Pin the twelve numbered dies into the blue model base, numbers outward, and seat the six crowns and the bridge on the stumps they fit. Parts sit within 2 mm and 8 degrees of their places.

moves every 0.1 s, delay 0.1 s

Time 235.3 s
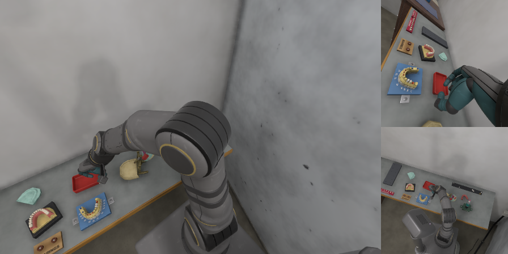C547 R422636322500600499401500516008t514524590i515554591m505537562e505548286 E461548

R523472578500543500500
R523488581500545500500
R523503581500545500500
R523520579501544500500
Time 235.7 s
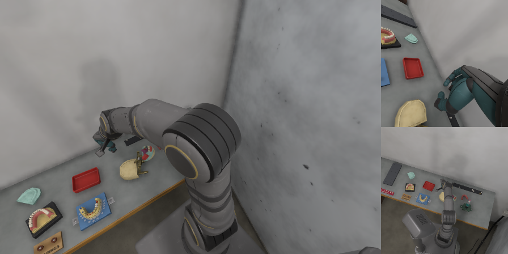C547 R428630343500600499415501553008t514524590i515554591m505537562e506548286 E461548

R521533576501542500500
R520546571501540500500
R519555566501537500500
R517562560501533500500
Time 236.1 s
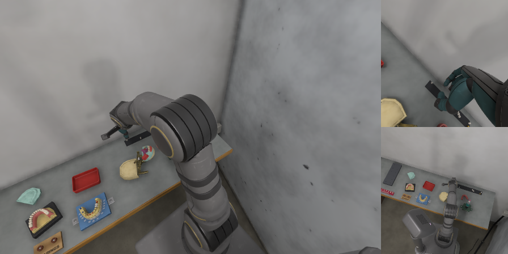C547 R434639366500600499446501584008t514524590i515554591m505537562e499552296 E461548

R516564554501530500500
R513560544501524500500
R510553534501519500500
R506540521501512500500
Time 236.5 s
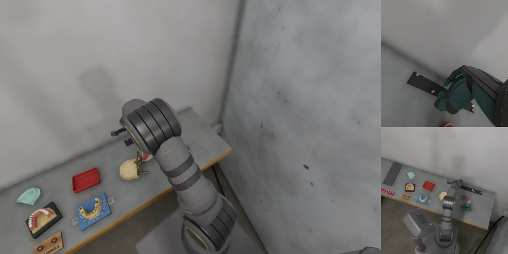C547 R439657382500600499475501597008t514524590i515554591m505537562e485561305 E461548

R504527512
R502515505
R501507502500501500500
hold
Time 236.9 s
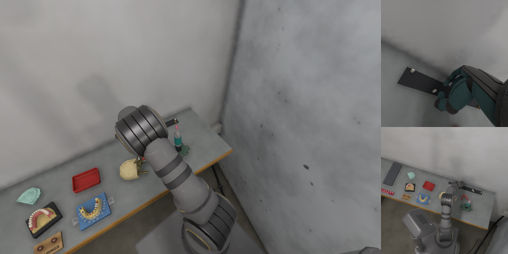C547 R440666386499600500482500598008t514524590i515554591m505537562e477568308 E461548

hold
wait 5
R499502500500503500500
R498505500500506500500
R496511501500509500500
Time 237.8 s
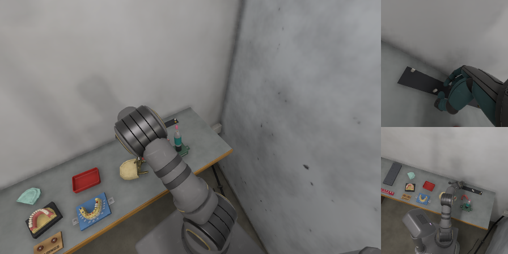C547 R440666386500600500483500599008t514524590i515554591m505537562e476569309 E461548

R495514501500510500500
R496515501500508500500
R498513500
R500508500500503500500
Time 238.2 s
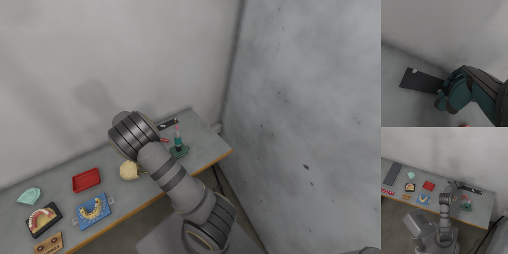C547 R438670386500600499492501600008t514524590i515554591m505537562e472572308 E461548

hold
hold
R500500501
hold
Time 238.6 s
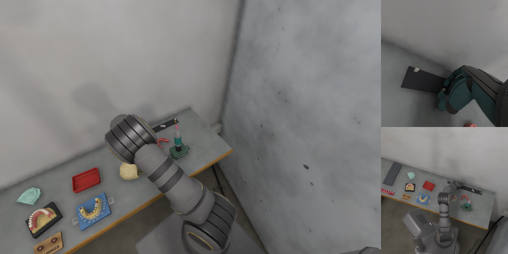C547 R438672386500600499495501600008t514524590i515554591m505537562e470574308 E461548

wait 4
Rt500505500i500496500
hold
Ri500496500
Ri500495500
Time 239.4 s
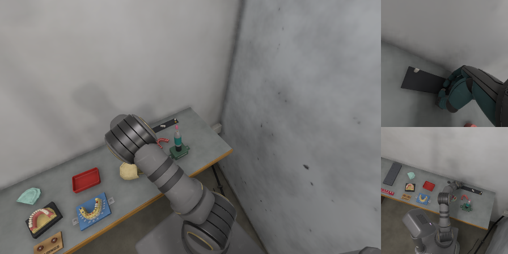C547 R438672386500600499495501600003t514528590i515551591m505537562e470574308 E461548

hold
Rt500502500i500495500
Rt500503500i500495500
Rt500503500i501495500
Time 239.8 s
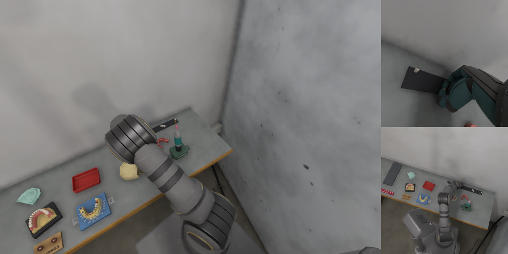C547 R438672386500600499495501600000t514530591i516546592m505537562e470574308 E461548

Rt500500499i500499499
Rt501502498i501498498m500500499
Rm500500497
Rt500503499i500497499
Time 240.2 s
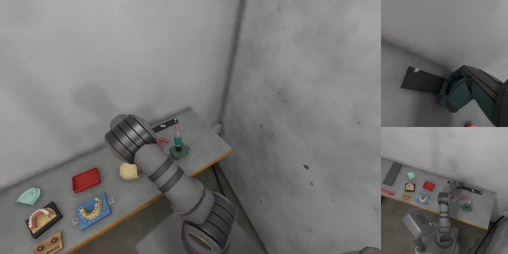C547 R438672386500600499495501600000t515531590i516545591m505537562e470574308 E461548

Rt500503499m500500497
Rm500500497
R501500500
hold
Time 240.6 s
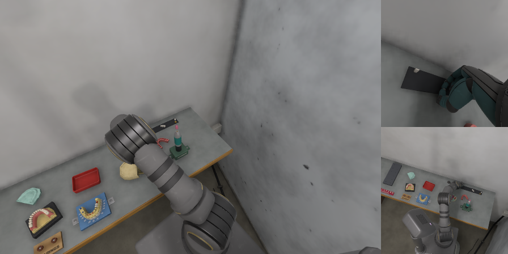C547 R438672386500600499495501600000t515531590i516545592m506537558e470574308 E461548

hold
R500497500
R500493500
R500484499500499500500
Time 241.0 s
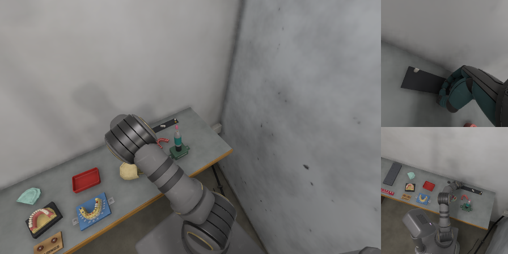C547 R438672386500600499495501600000t515531590i516545592m506537557e470574308 E461548

R499474496500498500500
R498460489500496500500
R495448481500493500500
R492437471500489500500
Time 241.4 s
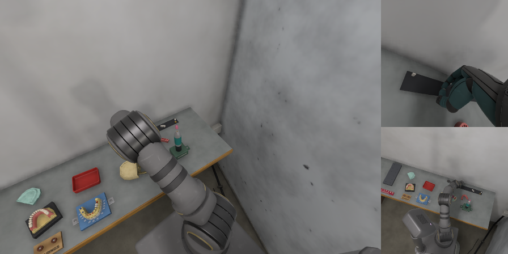C547 R438664385500600500493500600000t514531590i516545592m506537557e473570306 E461548

R490430463500485500500
R488427456500481500500
R486427451500476500500
R484430446499470500500
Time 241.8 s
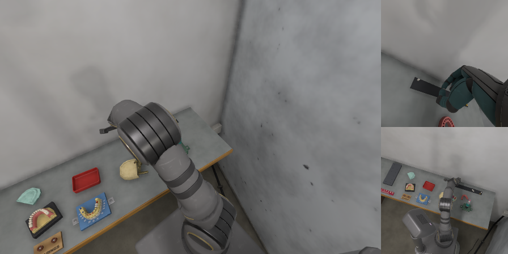C547 R435643374499600500477500597000t514531590i516545592m506537557e485558298 E461548

R484434442499465499500
R483441438499458499500
R482450436500453500500
R481462435500449500500
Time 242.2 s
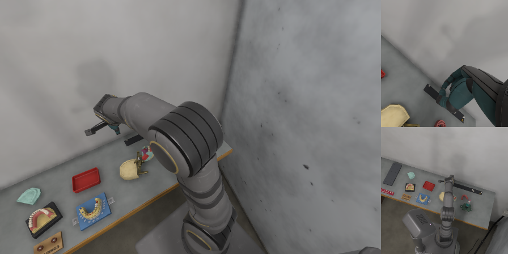C547 R430624356500600500444500583000t514531590i516545592m506537557e500550289 E461548

R481474437500446500500
R482487440499445500500
R483497443499443500500
R483507446499443501500
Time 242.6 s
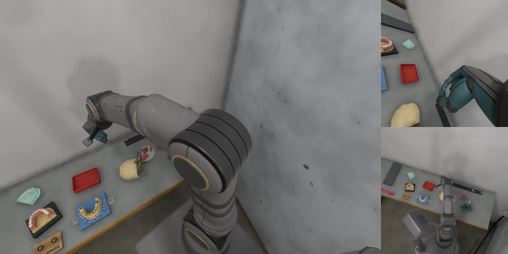C547 R425616337501600500409501541000t514531590i516545592m506537557e509548283 E461548

R484515449499443501500
R485523452499443501500
R486529454498443501500
R486534457498444501500
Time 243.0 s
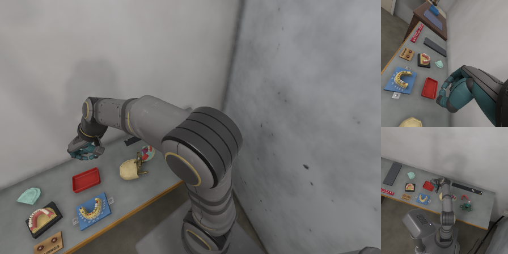C547 R420621319501600501403501476000t514531590i516545592m506537557e504549286 E461548

R487539458499444501500
R488543460499444501500
R489547461499444500500
R489550462499444500500
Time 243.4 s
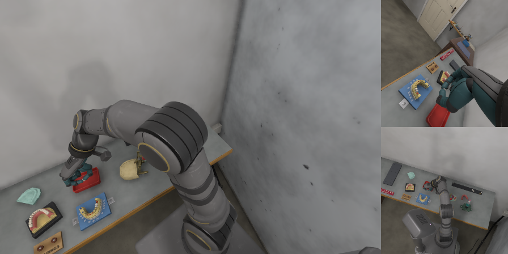C547 R416632308501600501428501431000t514531590i516545592m506537557e495551291 E461548

R490553464499446500500e449531518
R491553467499451501500
R493551472500458501500
R495545480500469501500
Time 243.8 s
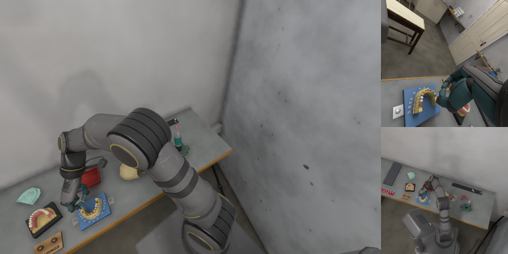C547 R413648297501600500476500403000t514531590i516545592m506537557e480560297 E461548

R497537487500480500500
R499527494500489500500
R500518498
Ri501497497m500500499
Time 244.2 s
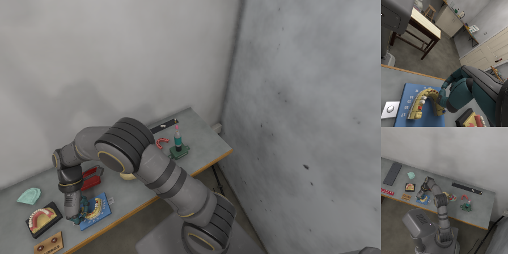C547 R412660293501600500498500400000t514531590i516545592m506537557e471568299 E461548

hold
hold
hold
hold
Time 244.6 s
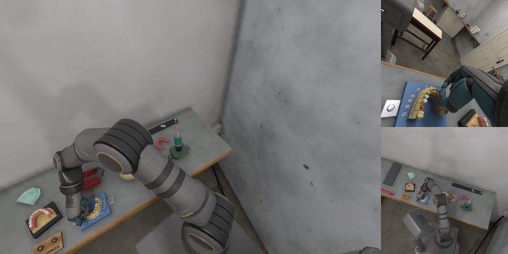C547 R412661293500600500499500400000t514531590i516545591m506537556e470569300 E461548

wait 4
R501501500
R501503500
R500504500
R500504500
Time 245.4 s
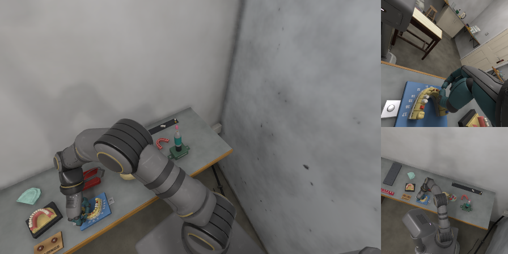C547 R412662292500600500499500400000t514531590i516545591m506537556e470570300 E461548

hold
hold
hold
R501500501
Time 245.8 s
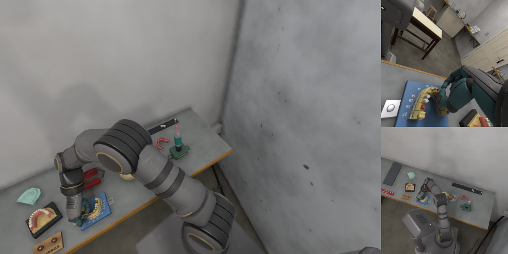C547 R412663292500600500499500400000t514530590i516545591m506537556e469570300 E461548

hold
hold
hold
hold
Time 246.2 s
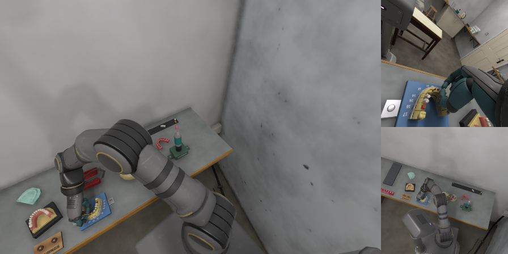C547 R412663292500600500499500400000t514530590i516545591m506537556e469570300 E461548

hold
R500501500
hold
R500502501
hold
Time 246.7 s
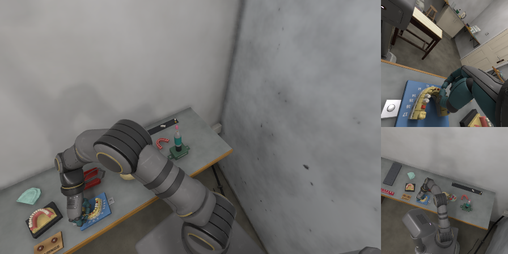C547 R412663292500600500499500400000t514530590i516545591m506537556e469570300 E461548

R501501501t501503499i500497499
hold
hold
hold
